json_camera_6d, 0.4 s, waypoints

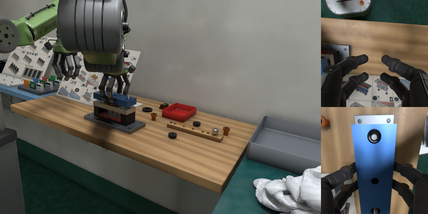R -177 -38 962, -7 95 32, -51 24 -83, 51, tips 19 -32 146, 18 34 146, -18 34 146, -18 -33 146. L -383 -127 1007, -7 95 32, -88 -21 43, 22, tips 18 19 147, 18 -19 147, -18 -18 147, -18 19 147. Base. Camera 388, 7 -95 -32
{"right": {"position": [-0.177, -0.038, 0.962], "rotation": [0.858, 0.218, -0.466, -0.510, 0.242, -0.826], "gripper": 0.051, "thumb": [0.019, -0.032, 0.146], "index": [0.018, 0.034, 0.146], "middle": [-0.018, 0.034, 0.146], "ring": [-0.018, -0.033, 0.146]}, "left": {"position": [-0.383, -0.127, 1.007], "rotation": [-0.478, 0.248, -0.843, -0.876, -0.209, 0.435], "gripper": 0.022, "thumb": [0.018, 0.019, 0.147], "index": [0.018, -0.019, 0.147], "middle": [-0.018, -0.018, 0.147], "ring": [-0.018, 0.019, 0.147]}, "base": [0.000, 0.000, 0.000]}

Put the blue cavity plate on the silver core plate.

{"right": {"position": [-0.178, -0.027, 0.965], "rotation": [0.858, 0.218, -0.466, -0.510, 0.242, -0.825], "gripper": 0.036, "thumb": [0.019, 0.002, 0.132], "index": [0.018, -0.015, 0.123], "middle": [-0.018, -0.015, 0.123], "ring": [-0.018, 0.014, 0.124]}, "left": {"position": [-0.383, -0.127, 1.007], "rotation": [-0.478, 0.248, -0.843, -0.876, -0.210, 0.435], "gripper": 0.023, "thumb": [0.018, 0.019, 0.147], "index": [0.018, -0.020, 0.147], "middle": [-0.018, -0.019, 0.147], "ring": [-0.018, 0.019, 0.147]}, "base": [0.000, 0.000, 0.000]}
